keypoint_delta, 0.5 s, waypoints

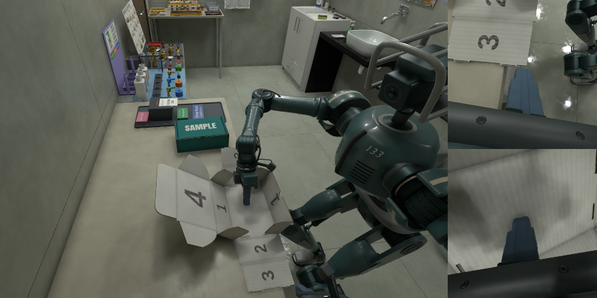R 96 709 554, 4 92 -39, 15 -39 -91, 0. L 214 685 254, -21 75 62, 98 20 9, 0. Base. Camera 1525, 1 65 76, 100 -2 0

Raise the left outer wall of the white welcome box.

R501508500501502503501502503 L504549507499510487499512484 B500500500
